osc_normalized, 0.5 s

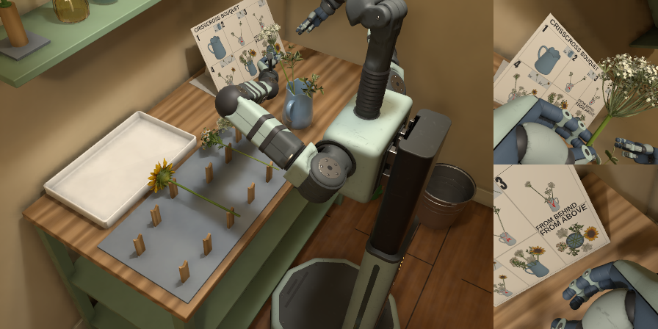R 523 -541 225, 28 87 -41, 50 -49 -71, 20, tips 12 23 105, 20 56 105, 5 55 106, -9 34 56. L 471 -264 274, -11 -99 8, -93 13 35, 2, tips 13 -31 105, 20 -47 106, 6 -45 106, -8 -34 53. Base. Camera -211 990 1184, 38 -59 -71, -84 -54 0

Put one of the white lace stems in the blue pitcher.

[0.000, 0.000, 0.000, 0.000, 0.000, 0.000, 0.49, 0.000, 0.000, 0.000, 0.000, 0.000, 0.000, 0.000, 0.000, 0.000, 0.000, 0.000, 0.000, -0.099, 0.000, -0.290, -0.045, 0.063, 0.026, 1.00, 0.000, 0.000, 0.000, 0.000, 0.000, 0.000, 0.000, 0.000, 0.000, 0.000, 0.000, 0.000, 0.000, 0.000, 0.000]
